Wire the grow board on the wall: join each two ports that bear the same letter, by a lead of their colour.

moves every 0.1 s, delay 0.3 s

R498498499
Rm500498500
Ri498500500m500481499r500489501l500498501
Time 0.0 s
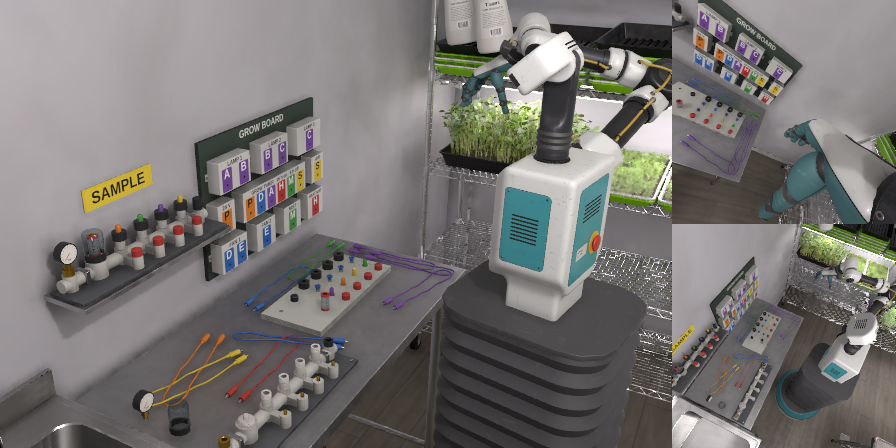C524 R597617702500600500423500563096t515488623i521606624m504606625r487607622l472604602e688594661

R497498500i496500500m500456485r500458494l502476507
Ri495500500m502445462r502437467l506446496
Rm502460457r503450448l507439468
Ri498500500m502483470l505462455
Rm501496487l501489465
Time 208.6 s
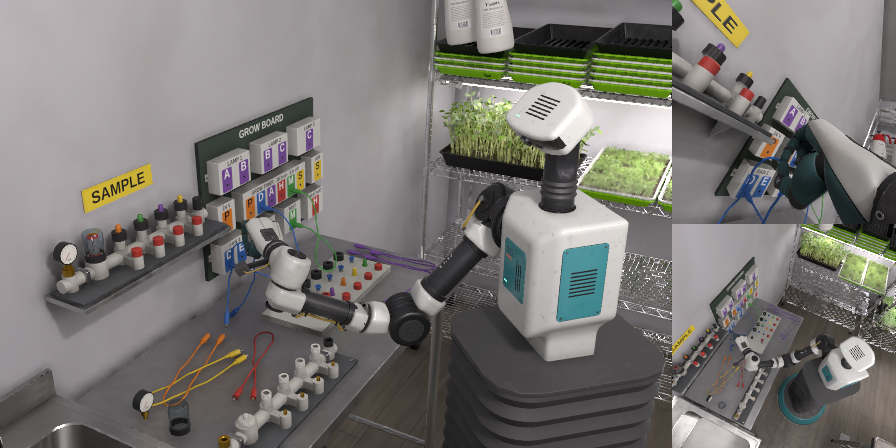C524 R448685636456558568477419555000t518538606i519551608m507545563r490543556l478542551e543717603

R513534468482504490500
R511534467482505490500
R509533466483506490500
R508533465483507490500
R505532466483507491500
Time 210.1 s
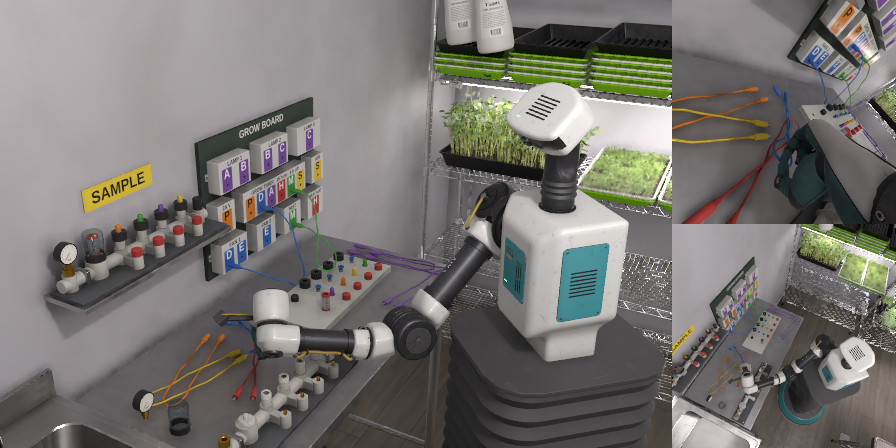C524 R459735592498600505482495598000t518538606i519551608m507545563r490543556l478542551e541709578

hold
hold
hold
Rt502517489i503485489m500500501
Rt501506495i501497495m500498503r500499502l501499503
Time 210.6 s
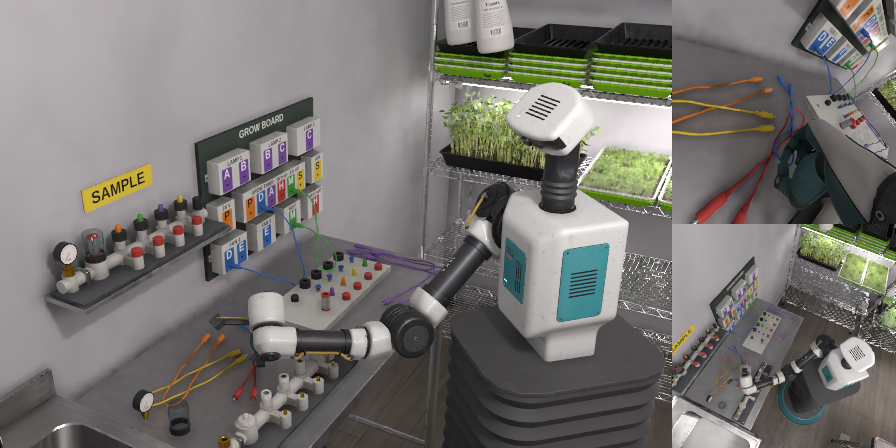C524 R459738590500600500485500599000t518538606i519551608m507545563r490543556l478542551e540708578

Rt500493500i499511499m499499509r500498507l501497505
Rt499488500i498516500m499501508r500498505l500498504
Rt499486502i497516501m499500507r500499503
Rt500492501i499508501r500500502l500500502
Rt500498500i500501500m500500502r500500502
Rm500500501r500500502
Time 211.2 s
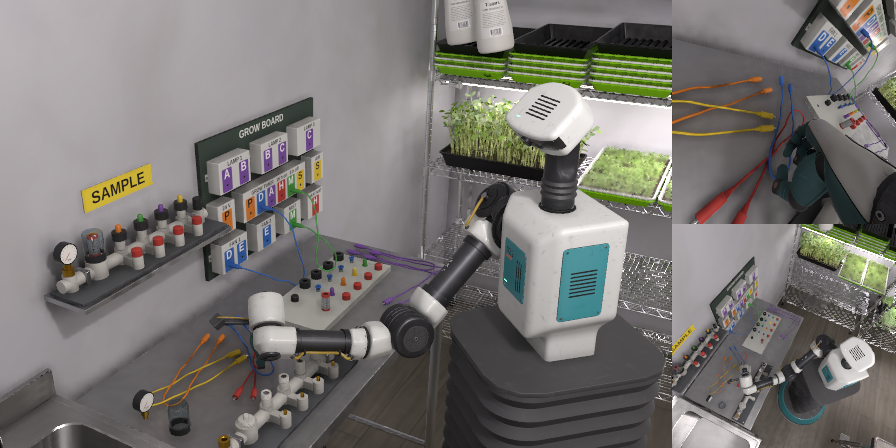C524 R459738590500600500485500599009t517530606i518564607m506544571r490541562l478539556e540708578

R501494499r500500502l501500502
R501488499r500500502
R501477499r500500502
R502466499l500500501
R501462499
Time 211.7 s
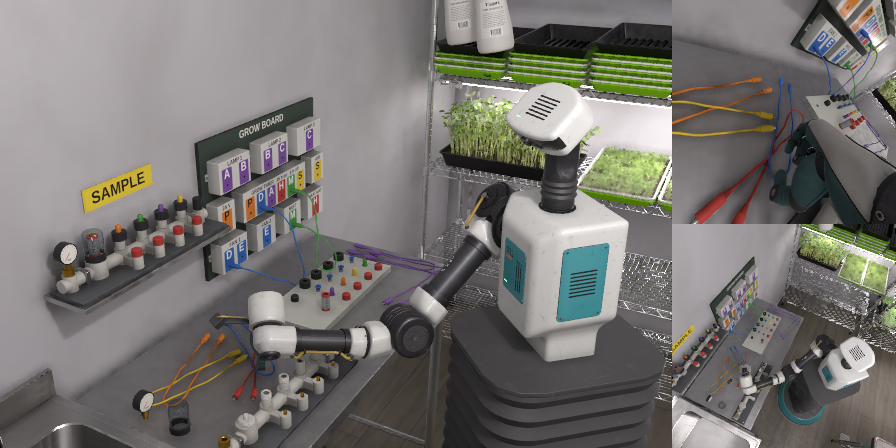C524 R459737590500600500485500599015t517526606i517568607m506543574r490540564l479539558e540708578

R501467500
R501477500
R502489500
hold
hold
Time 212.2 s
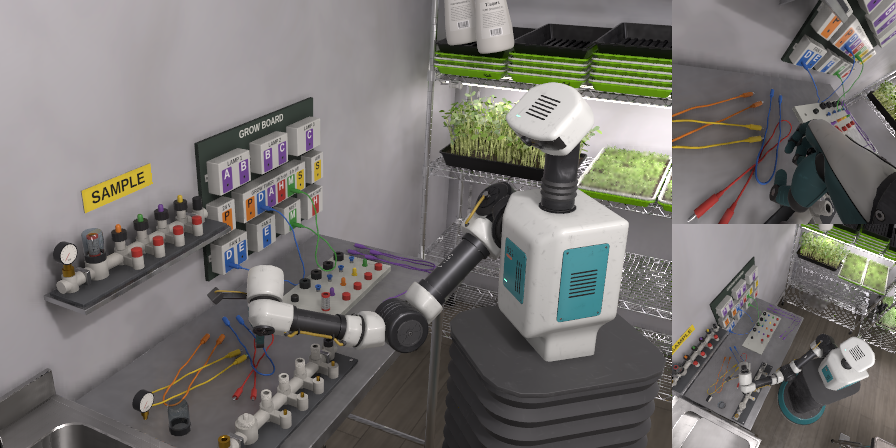C524 R459722590500600500485500599014t517526606i517568607m506543574r490540566l479539560e536704577

hold
R501496499
R501489499e500490500
R501480499e501480501
R501473499500500501500e501473501
R502471499e500472501
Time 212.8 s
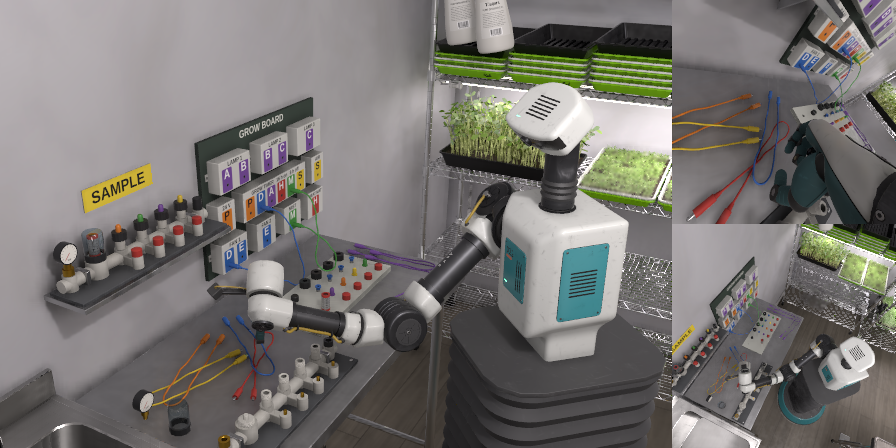C524 R459720591500600500485500599014t517526606i517568607m506543574r490540566l479539560e536703576

R501473499e500473501
R501477499e500475501
R501479500e501476502
R501478500e501476502
R501480499e501477501
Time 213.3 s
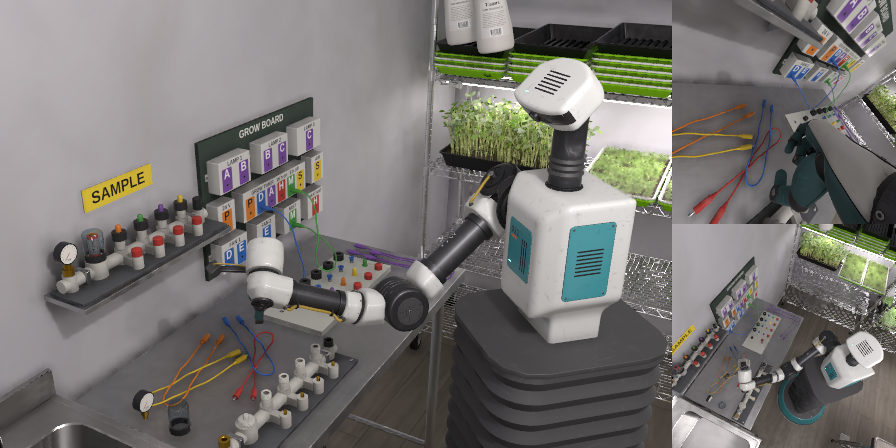C524 R459707590500600500485500599014t517526606i517568607m506543574r490540566l479539560e536691576

R502487499e502482501
R502495499
hold
hold
hold
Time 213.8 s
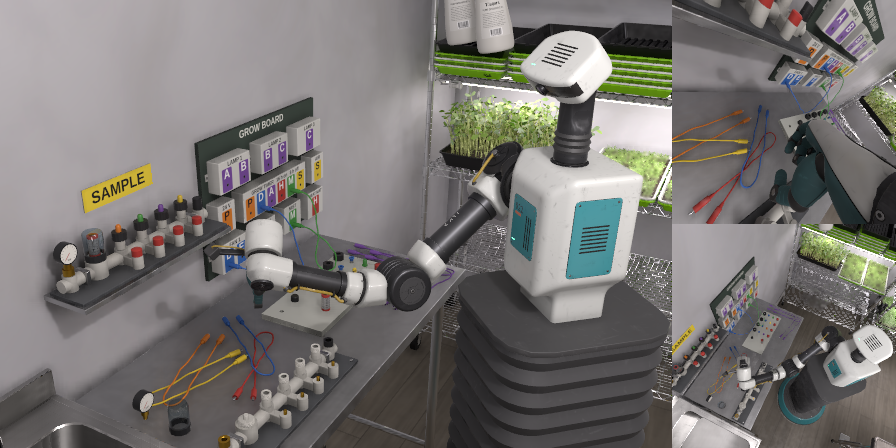C524 R459698590500600500485500599014t517526606i517568607m506543574r490540566l479539560e537679577

R501496499500500500500
B502500500
B508499500
B518497500
B528496500
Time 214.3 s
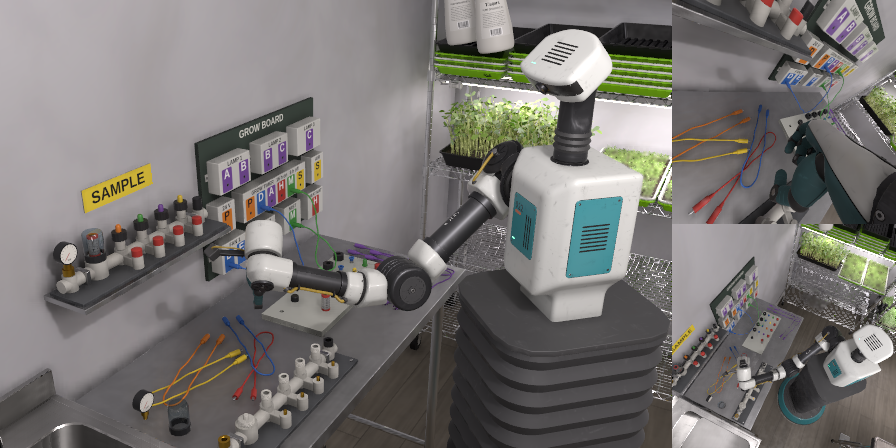C524 R459699590500600500485500599014t517526606i517568607m506543574r490540566l479539560e537679577

B536495501
B539494501
B539494501
B535495500
B528496500
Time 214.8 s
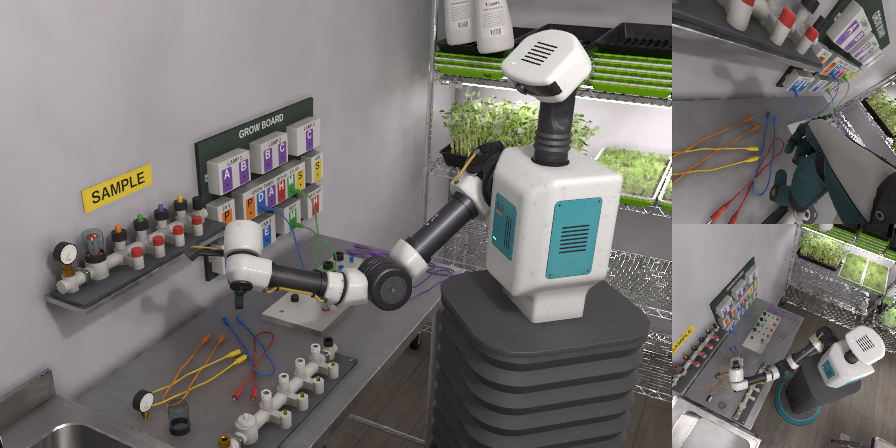C524 R446699589500600500485500599014t517526606i517568607m506543574r490540566l479539560e526678576

B517498500
B507499500
hold
hold
R500499500
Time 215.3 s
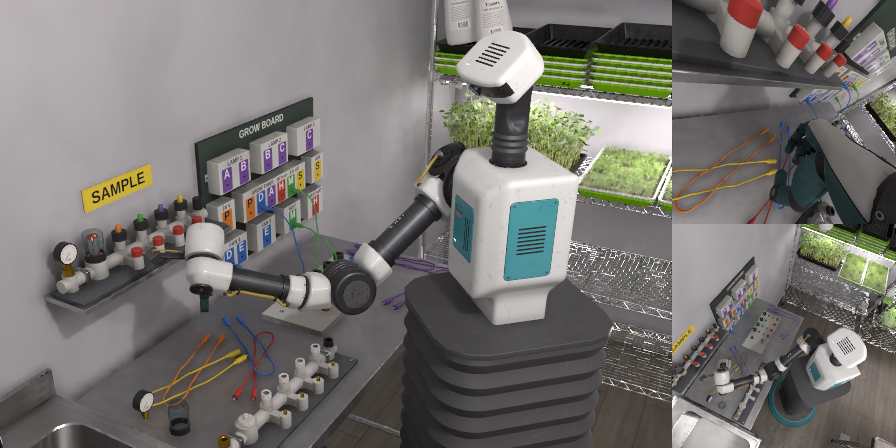C524 R431699587500600500485500599014t517526606i517568607m506543574r490540566l479539560e510679574

hold
hold
hold
hold
hold
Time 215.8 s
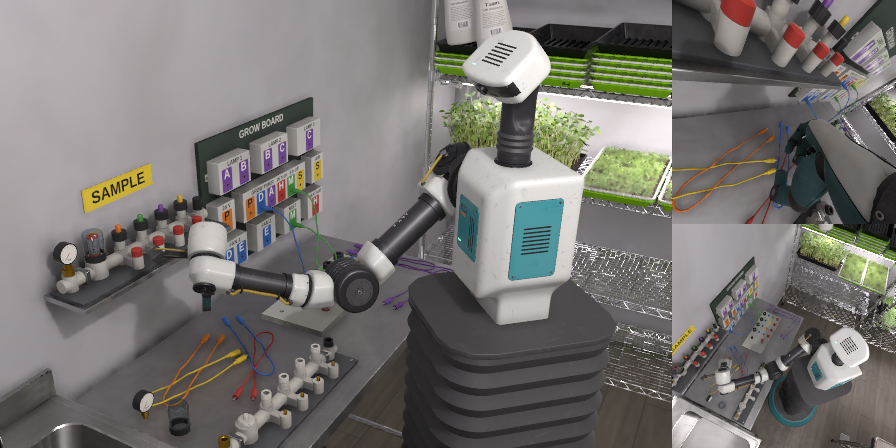C524 R432699587500600500485500599014t517526606i517568607m506543574r490540566l479539560e509679574

hold
R502499500t500499500i500501500
R502503503500503501500t498488503i498513503
R504509507500507503500t497485508i498516509
R508518515501513505500t497487507
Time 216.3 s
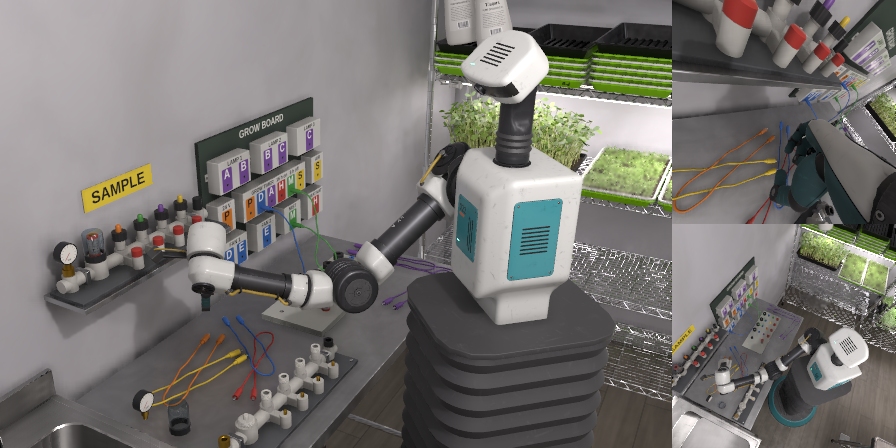C524 R432699587500600500485500599014t517526606i517568607m506543574r490540566l479539560e509679574

R512527523501519508500
R516533530502524510500t499497502
R520536533503527511500
R523536536504528512500t501499501
R524534536506528513500
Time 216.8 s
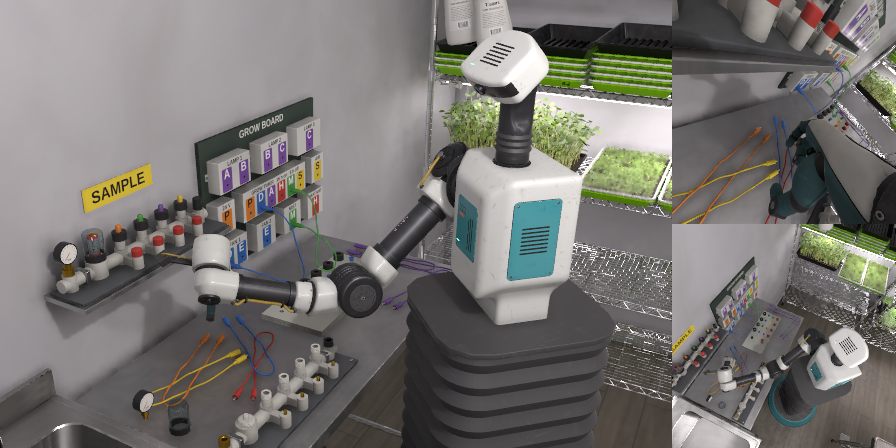C524 R434708595491600502507499600038t514510614i515584616m506543574r490540566l479539560e512683578

R525533538507528513500t501500500
R524532540508527513500
R519531543509526514500
R512530545509524513500
R495524541506516509500
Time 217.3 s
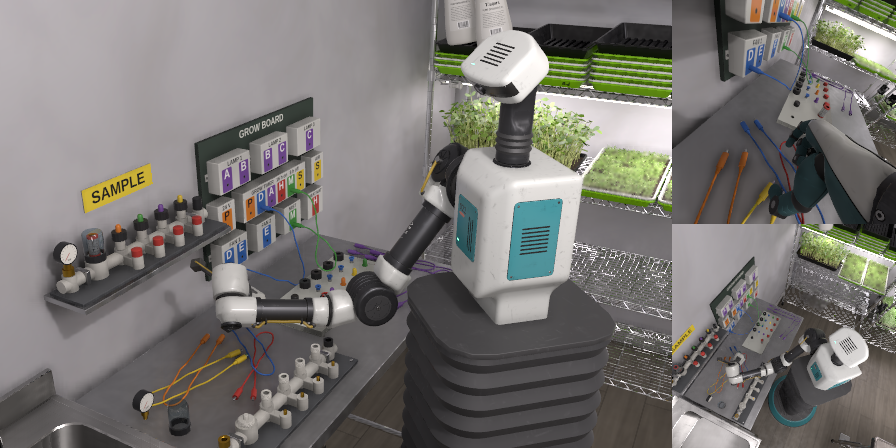C524 R445727616474594520555497584039t515509615i515584616m506543574r490540566l479539560e521695589

R481517533503508504500
R479508521501503502500
R487503512
R495500504
R500498501
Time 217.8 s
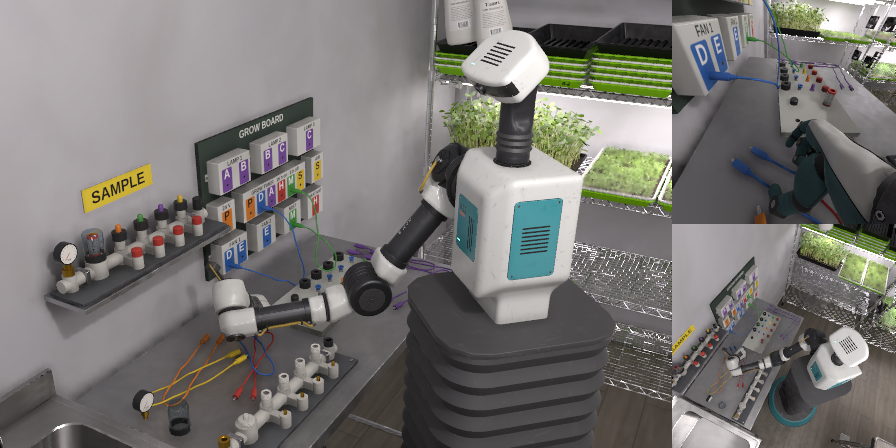C524 R444740637469587539577499564039t515510615i515584616m506543574r490540566l479539560e519695600

hold
hold
R501496503501500499500
R502492509502500497500
R503487517504500495500
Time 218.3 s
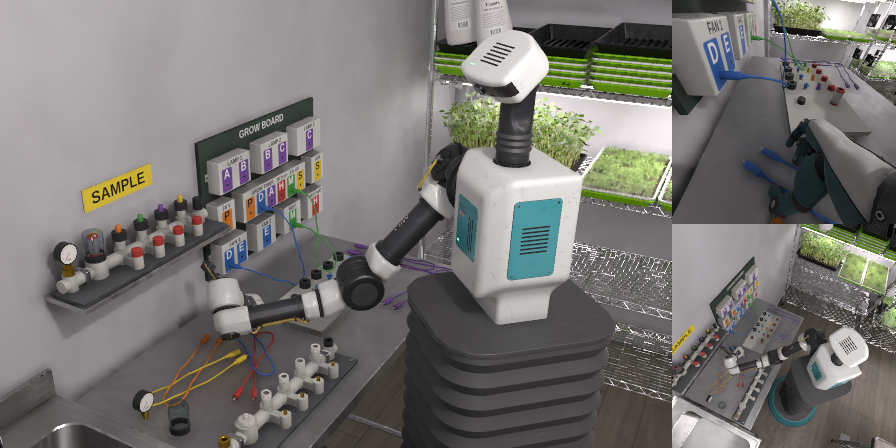C524 R441741639468586539577500564039t515510615i515584616m506543574r490540566l479539560e515692601

R504486522506500493500
R505495523506500493500
R504506519505500494500
R503513511
R501513503
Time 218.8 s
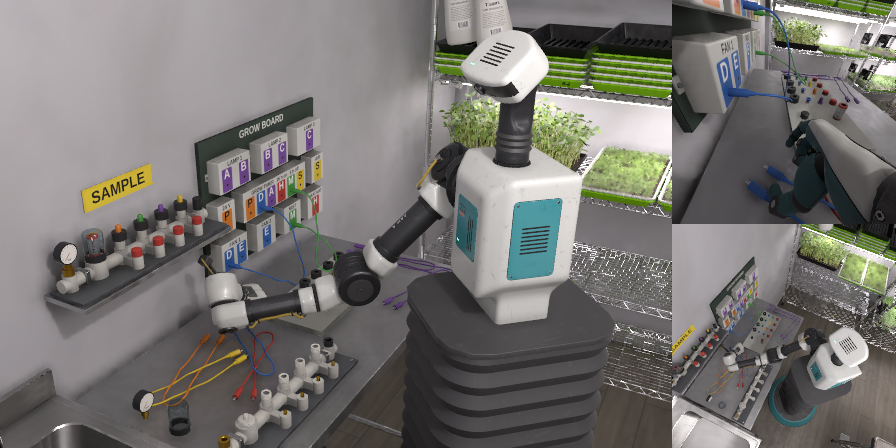C524 R442737647475586544577490563039t515510615i515584616m506543574r490540566l479539560e514691604

R498508498
R495501497
R493499497
R492499497
R492499497t499498501
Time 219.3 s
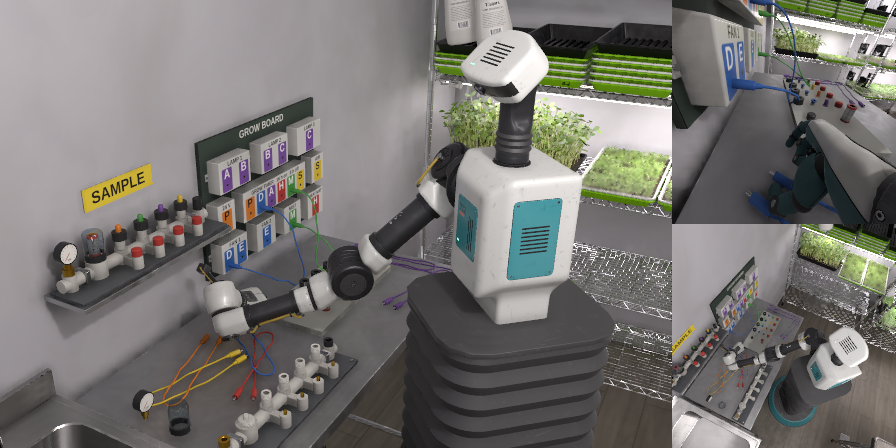C524 R442743651478585547576484563038t515510615i515584616m506543574r490540566l479539560e510688605

R492499497
R492499497t499497501
R494498496e474464492
R497495497t499495500e488483496
R501492498t499500496i500495492e508511502
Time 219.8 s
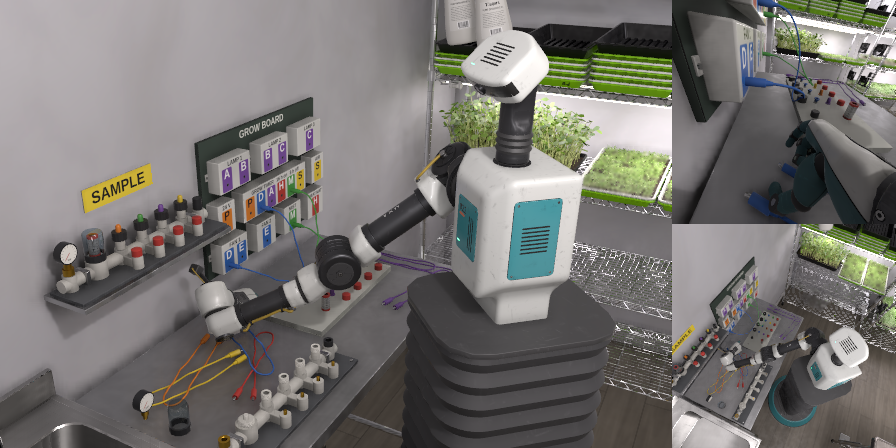C524 R437743650478585547576485563037t516512615i515584616m506543574r490540566l479539560e503680602

R505493498499500502500t501512491i501489491e523533507
R508493497497500505500t501513492i501489493
R510494496495500506500t501510495i501490498
R511497495495500506500t501504498i501495500
R511502493495500507500i501496500
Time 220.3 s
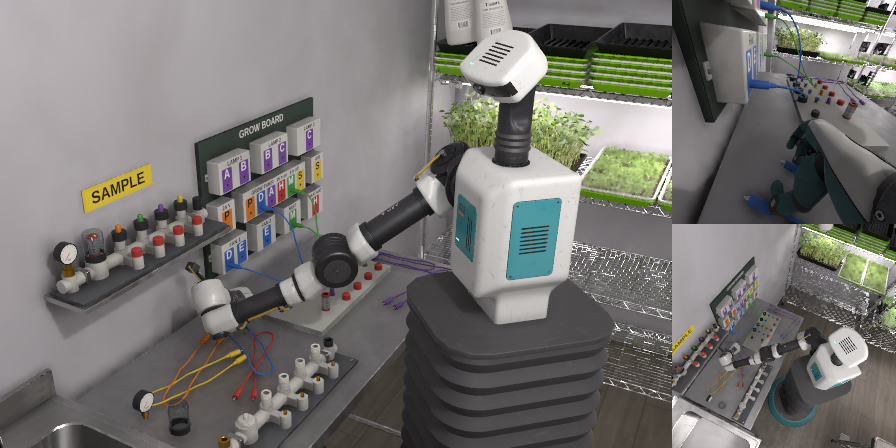C524 R436741649477586546576487563028t516517610i516575608m506543574r490540566l479539560e502678602

R508504494496500505500
Rt500502500i500499500
R501498499t500500499i500499500
Rt500505499i500494498m500500498r500500498l500500499
Rt500501500i500499500m501500500r500499500l501500500
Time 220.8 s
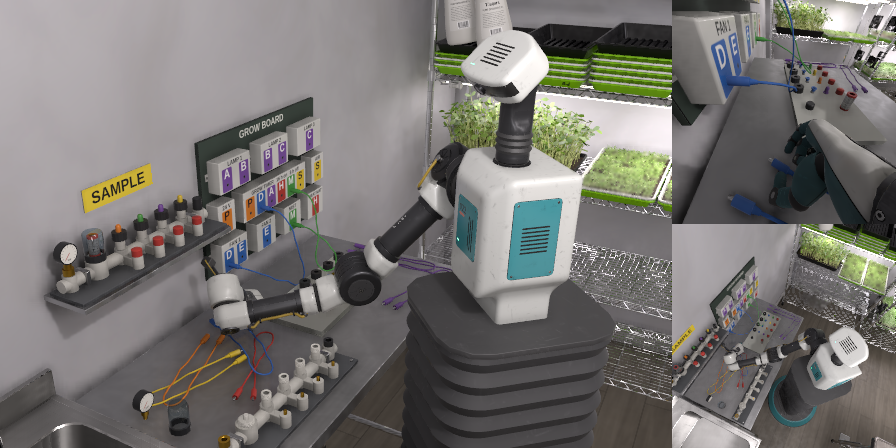C524 R440742646468587539577500564017t517523606i518567608m506543574r490540566l479539560e514691605

Ri499502501m500500501r500500501
Rt500500501i499503501r500500501
R501502499
R501507499500499500500
R501511499
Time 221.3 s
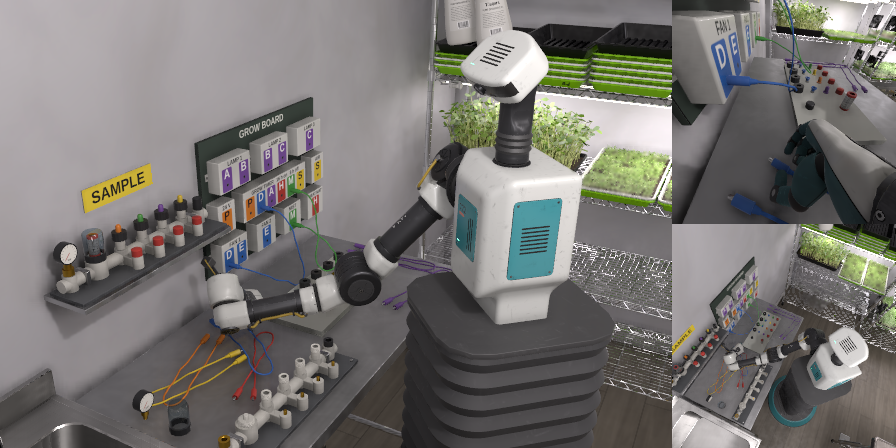C524 R440742646468587539577500564014t517526606i517567608m506543574r490540566l479539560e514691605

R501512499
R501507499
R502502499
R502502499
R502502499500500500500
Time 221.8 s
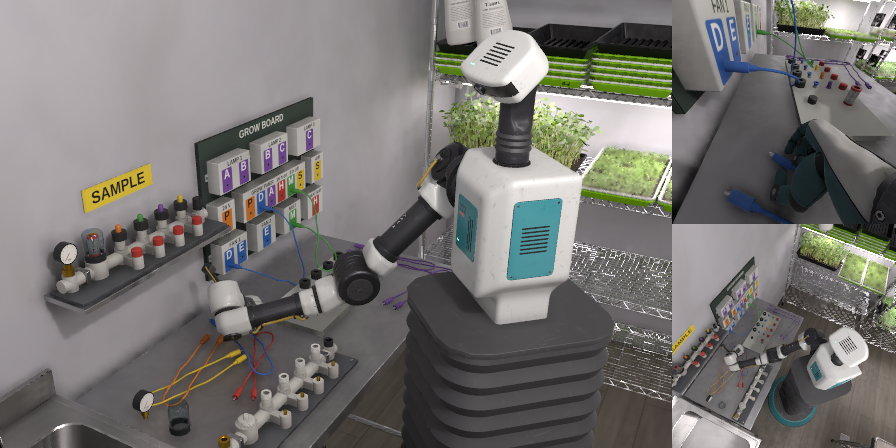C524 R440747646468587538577500564013t517527606i517567608m506543574r490540566l479539560e513691605

Rt500502500i500498500
Rt500505500i500495500
hold
Ri501496500
Ri500496501
Ri500496501
Rt499497501i500496501
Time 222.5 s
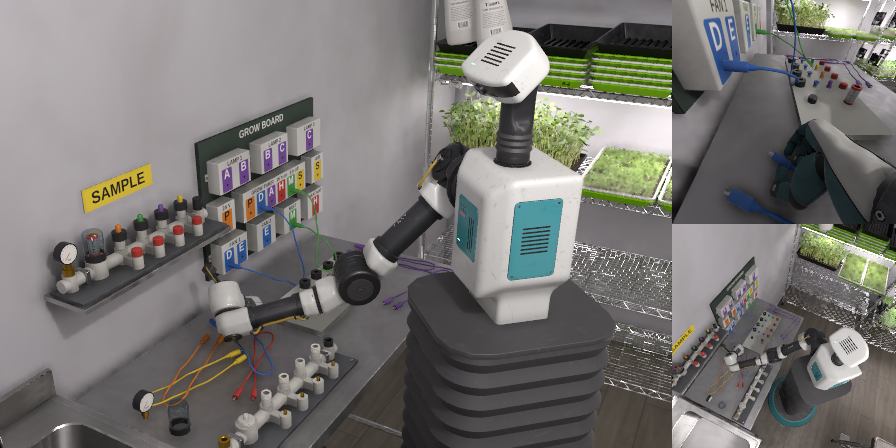C524 R440747646468586539577500564007t518531606i518563607m506543574r490540566l479539560e513691604

Ri500495500
hold
Ri500495500
Rt499500500i500499500
Rt500505499i501496498m500500498r500500498l500500499
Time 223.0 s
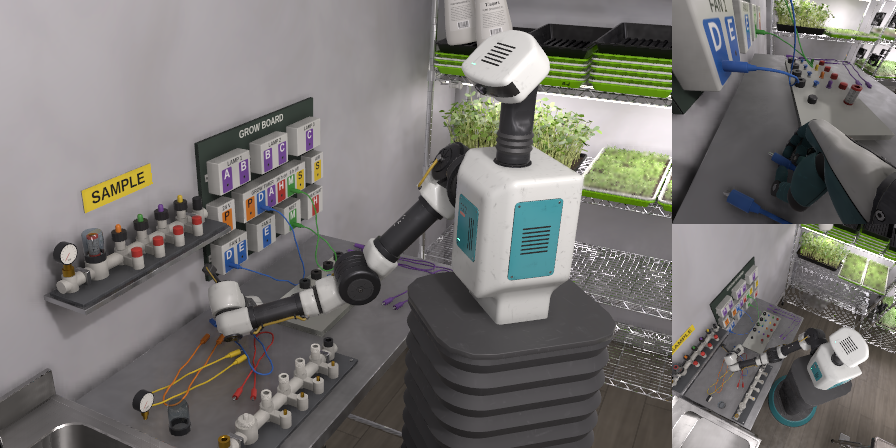C524 R440747646468586539577500564005t518531606i518558607m506543574r490540566l479539560e513691604

Rt501510496i502492495m500500497r500500497l500500497
Rt501512495i502490494m500500497
Ri502489494m500500497r500500497l501500497
R501497499t500510496m500500497r500500497
R502493499m500500497r500500497l501500498
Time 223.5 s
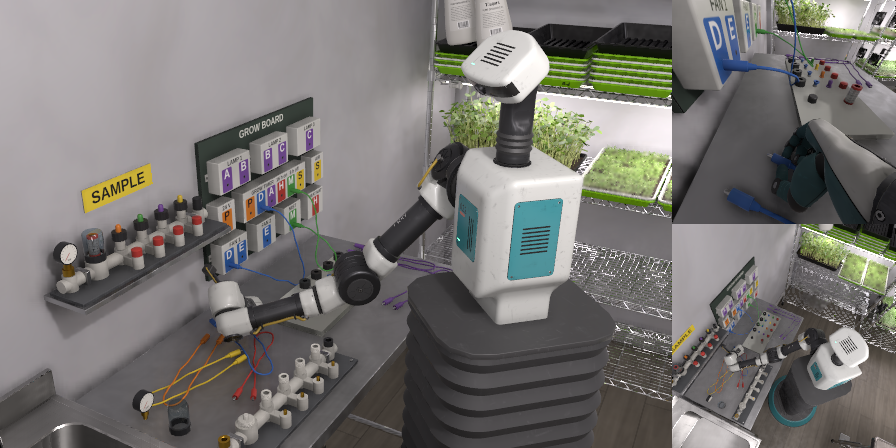C524 R440747646468586538577500564001t518533605i519556607m506543572r490540564l479539558e513691604

R502488499m500500497r500500497l500500498
R502484499t501506497i502492496m500500497l500500498
R510482489t501503499i501494498m500500497r500501497l500500498
R521480476m500500497l500501498
R528480467r499501498
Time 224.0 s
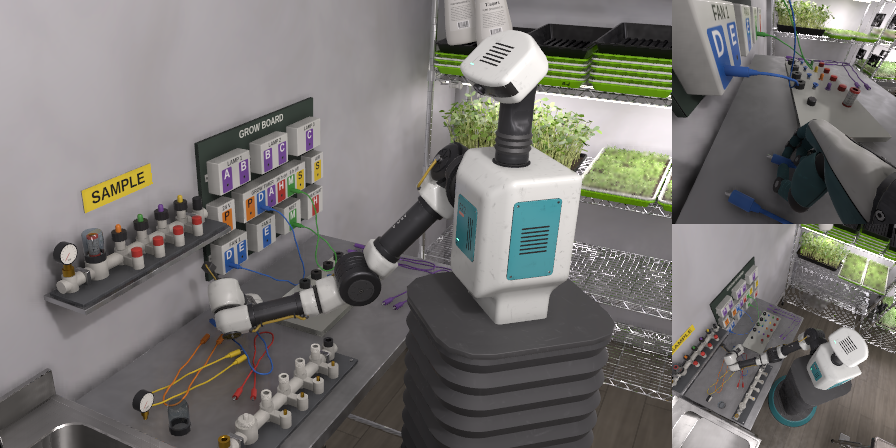C524 R440744646468587538576500564000t517535605i519556608m506543567r491540560l479539554e514691605

R528480467t500505497i501492495m500501498r499501499
R523484474t501506496i502491494l500501499
R515489482t501507496i502490494m500501499r500501499
R508494491t501508496r500501499l500501499
Rt500504498i501493496r500501499l500501499
